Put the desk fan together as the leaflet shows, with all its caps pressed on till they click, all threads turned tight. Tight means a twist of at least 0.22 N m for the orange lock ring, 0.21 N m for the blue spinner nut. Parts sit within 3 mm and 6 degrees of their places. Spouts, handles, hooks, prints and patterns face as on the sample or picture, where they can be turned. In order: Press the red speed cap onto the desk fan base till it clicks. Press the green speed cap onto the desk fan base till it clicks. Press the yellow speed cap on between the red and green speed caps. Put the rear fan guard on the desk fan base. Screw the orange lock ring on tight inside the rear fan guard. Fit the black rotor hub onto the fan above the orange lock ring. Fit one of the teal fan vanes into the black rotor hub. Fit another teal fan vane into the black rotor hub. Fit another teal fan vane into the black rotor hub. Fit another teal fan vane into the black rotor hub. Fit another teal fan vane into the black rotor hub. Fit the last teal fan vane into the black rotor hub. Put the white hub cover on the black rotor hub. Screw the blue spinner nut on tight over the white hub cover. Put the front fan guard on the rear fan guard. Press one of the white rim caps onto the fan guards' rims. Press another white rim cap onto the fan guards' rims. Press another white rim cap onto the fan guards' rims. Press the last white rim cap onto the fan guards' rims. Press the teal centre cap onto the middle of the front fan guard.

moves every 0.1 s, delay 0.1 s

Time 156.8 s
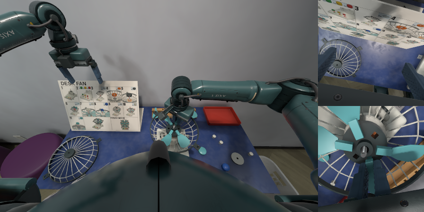C548 R522607320507599507422501562011e592550303 L422566344500600500600500500110e383526282 E500548

hold
R502503501
R503503500
hold
hold
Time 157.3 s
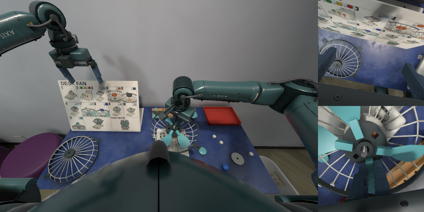C548 R522607320506600508422500562011e593550302 L423566344500600500600500500110e384526282 E500548

R502501500
R501501500
R501502501
R500503501500500500500
R500503501
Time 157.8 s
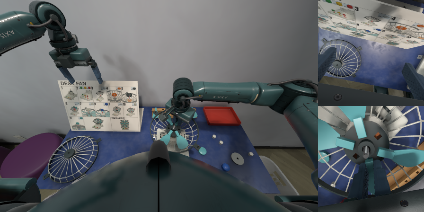C548 R523608319506600507422500562011e593550302 L422566344500600500600500500110e383526282 E500548

R500503501500500501500
hold
R501502500
R501503500
R500503500
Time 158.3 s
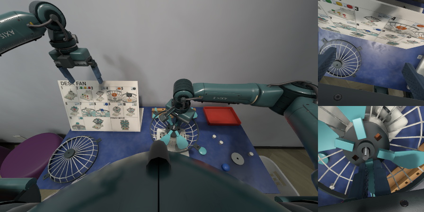C548 R523610319505600507422500562011e594551302 L422566344500600500600500500110e383526282 E500548

R500503501
R500503500
R500504500499500500500
hold
R500505500
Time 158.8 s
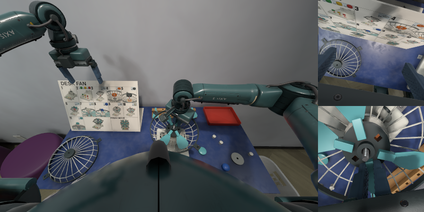C548 R523610320505600507422500562011e593552302 L422566344500600500600500500110e383526282 E500548

R500504500
hold
R501503499
R501503499499499500500
R500500501500500500500
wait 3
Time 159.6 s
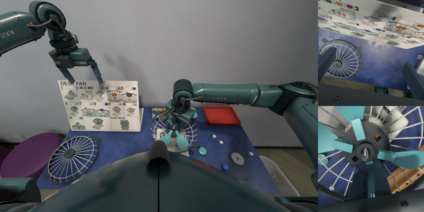C548 R523610320505600506422500562011e594552302 L422566344500600500600500500110e383526282 E500548

hold
R500500500500500500510 L512506499499490500460
R500500500500500500508 L525512499498478500460
L539517498497467500460
R500498500 L549521497497458499460
R500489500 L554525498497454498460
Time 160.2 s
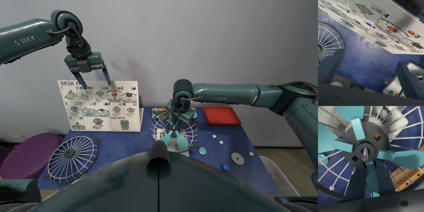C548 R523610320505600506422500562019e594552302 L436572343501600496592500538082e387527286 E500548

R501478501500499500500 L555525499497452497460e522504520
R506471506500492500500 L554525499497451496460
R511470511499483500500 L552526501498451496460
R518478518498472501500 L551528503499451496500
R525487526498462501500 L549529506500451495500
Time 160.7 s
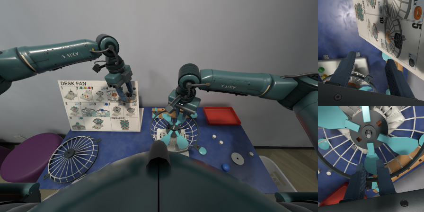C548 R526597323504600506412500547019e596545302 L465586343512599496526500597045e399531298 E500548

R530495529498456501500 L546530509501451495500
R531500530498453500500 L542531513502451496500
R532505531498452500500 L536533516503451496500
R532507531498452500500 L531535520504451496500e529514511
R531509530499453499500 L524538524505451496500e533515511
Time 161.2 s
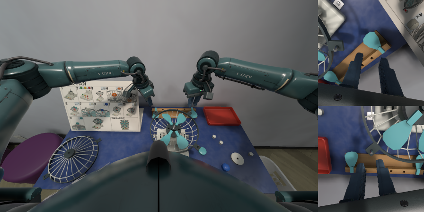C548 R543596339499600502407500464019e605543296 L488604350516598513438500578027e414539306 E500548

R531509530500454499500 L517539527506453497500
R528509527500458499500 L509537528505458498500
R523507522500465499500 L503532526505463499500
R516506515500475499500 L499524520504473500500
R511504510500483499500 L498516514503482500500
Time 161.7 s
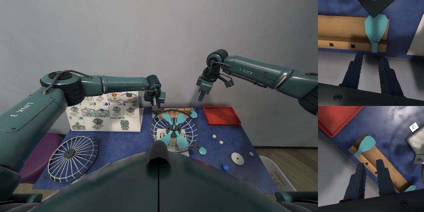C548 R558601354499600500457500410019e606544295 L496624363504596529401500511027e432549310 E500548

R505502505500491500500 L498508507502491500500
hold
R500499500
hold
hold
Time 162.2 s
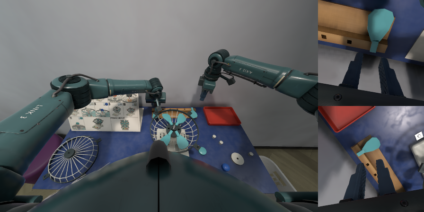C548 R560601356499600500467500406019e605544295 L495627366500595531400500500027e436552310 E500548

hold
L500500496499510500500
L501500491497522500500
L502500487496534501500
L503500486496543502500
L504500489496547502500
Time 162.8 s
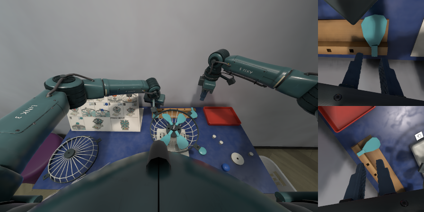C548 R560601356499600500467500406019e605544295 L496627363508596526405500530027e431551309 E500548

L504500491496549502500
L501501494496549503500
L500501497497550504500
L500501499498550505500
L499502500499550505500
